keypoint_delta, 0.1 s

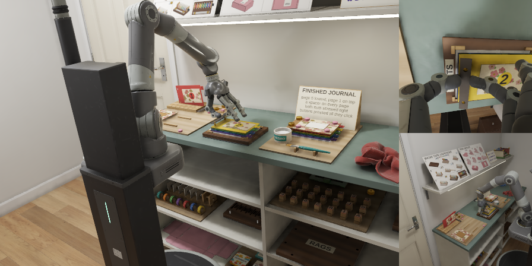R 50 550 1545, 16 98 -12, 77 -20 -60, 12, tips 0 -20 158, 30 100 173, 0 16 160, -30 100 174. Base. Camera 1435, -4 37 93, 99 11 0

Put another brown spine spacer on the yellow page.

R500509500510498493490503508t500503499i500500500m500496498r500500500 B500500500
